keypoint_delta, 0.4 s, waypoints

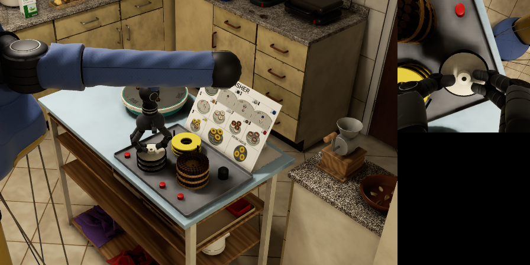R -178 1311 1722, -1 100 0, -98 -1 -21, 31, tips 0 -28 159, 15 26 160, -15 26 160. Base. Camera 1393, 0 58 81, 100 -1 0

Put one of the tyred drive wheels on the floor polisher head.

R499510502498500499507501501t500500500i500500499m500500500 B500500500
